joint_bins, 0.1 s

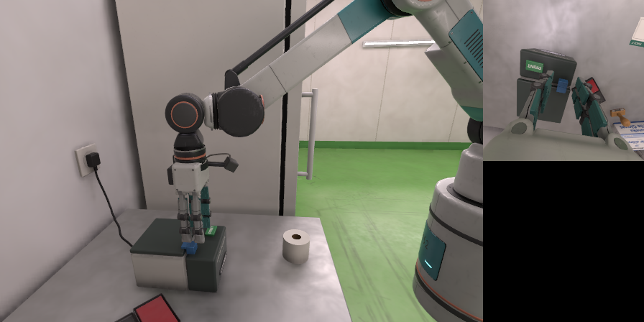R joints -22 48 125 0 90 13, 709 272 163, 0 0 -100, -15 99 0, 46. Torso joints 169. Camera 471 718 479, 27 -91 -32, -96 -28 -2

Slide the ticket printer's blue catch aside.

128 130 131 128 128 128 99 128
